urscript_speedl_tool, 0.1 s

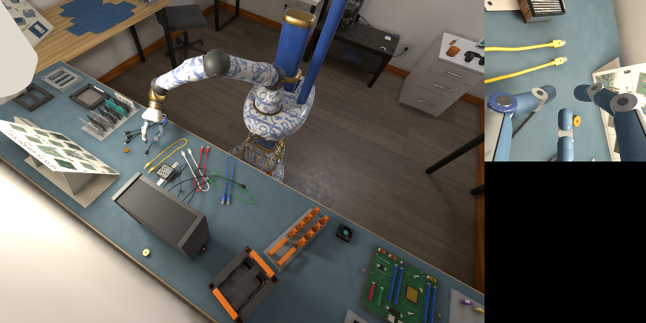R -382 861 629, -24 67 -70, -90 -42 -9, 25, tips 0 -21 146, 18 10 147, -18 10 146. Base. Camera 953, 6 85 52, 100 -7 0

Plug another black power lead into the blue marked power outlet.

speedl(in_tool([-0.120, -0.001, 0.042, 0.21, 0.04, 0.06]), a=5)
rq_move(210)
set_thumb([0.000, 0.000, 0.000])
set_index([0.000, 0.000, 0.000])
set_middle([0.000, 0.000, 0.000])
set_base([0.000, 0.000, 0.00])
